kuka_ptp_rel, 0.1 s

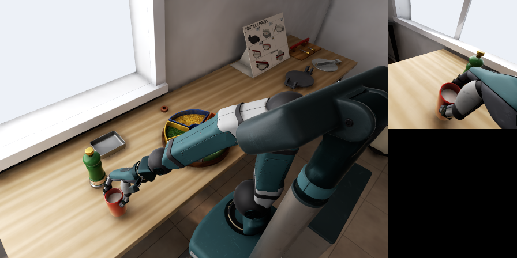R joints -36 -6 141 2 37, 384 278 893, -6 40 -91, 99 14 0, 54, tips 16 18 124, 21 90 128, 3 83 126. Torso joints 476. Camera -64 457 1645, 46 -55 -69, -72 -69 7

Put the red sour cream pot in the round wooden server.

PTP_REL {A1 1.02, A2 -2.25, A3 -1.17, A4 3.42, A5 0.17}
GRIP(39.5)
